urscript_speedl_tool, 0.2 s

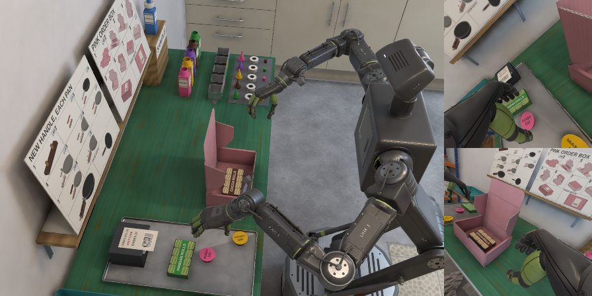R 173 1181 1318, -15 91 -38, -96 -23 -18, 48, tips 15 15 124, 21 78 125, 4 79 125, -13 79 121, -28 81 109. L -10 1239 834, -5 100 1, 98 5 -17, 80, tips 14 1 125, 21 -94 126, 4 -94 125, -13 -95 121, -27 -92 108. Base. Camera 2160, 1 72 69, 100 -2 0

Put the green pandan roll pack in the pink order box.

speedl(in_tool([0.002, -0.001, -0.001, 0.00, 0.00, 0.00]), a=5) # right
rq_move(127) # right
set_thumb([0.000, 0.000, 0.000]) # right
set_index([0.000, 0.000, 0.000]) # right
set_middle([0.000, 0.000, 0.000]) # right
set_ring([0.000, 0.000, 0.000]) # right
set_little([0.000, 0.000, 0.000]) # right
speedl(in_tool([-0.196, -0.186, 0.045, 0.02, -0.05, -0.03]), a=5) # left
rq_move(41) # left
set_thumb([0.000, 0.000, 0.000]) # left
set_index([0.000, 0.000, 0.000]) # left
set_middle([0.000, 0.000, 0.000]) # left
set_ring([0.000, 0.000, 0.000]) # left
set_little([0.000, 0.000, 0.000]) # left
set_base([0.000, 0.000, 0.00])
